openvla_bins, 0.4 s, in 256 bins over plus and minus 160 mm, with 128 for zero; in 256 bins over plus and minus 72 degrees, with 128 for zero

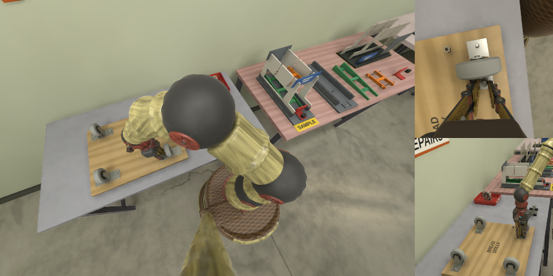R -264 98 781, 6 39 92, 27 88 -40, 20. Camera 800, 0 -43 -91

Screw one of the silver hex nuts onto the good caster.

128 128 128 128 129 128 41
